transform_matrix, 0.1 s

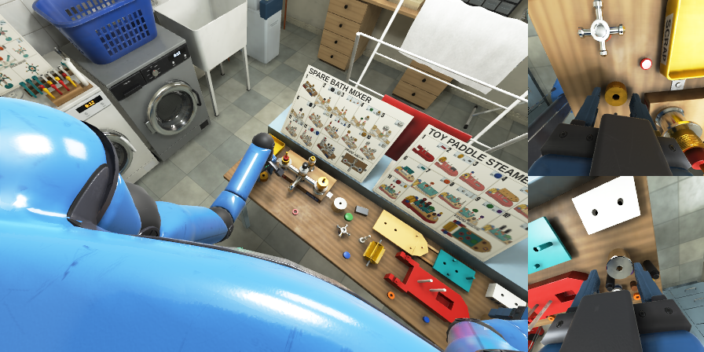R 302 -690 67, 0 1 -100, -43 -90 0, 64. L 509 204 33, 0 0 -100, 83 -56 0, 54. Base. Camera 90 25 868, 44 18 -88, 39 -92 0
right matrix: 0.902 -0.432 -0.003 0.302 -0.432 -0.902 0.007 -0.690 -0.006 -0.005 -1.000 0.067; gripper: 0.064
left matrix: 0.563 0.826 -0.001 0.509 0.826 -0.563 -0.001 0.204 -0.001 0.000 -1.000 0.033; gripper: 0.054
base: 0.000 0.000 0.000

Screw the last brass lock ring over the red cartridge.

left matrix: 0.563 0.826 0.001 0.510 0.826 -0.563 -0.001 0.204 0.000 0.001 -1.000 0.018
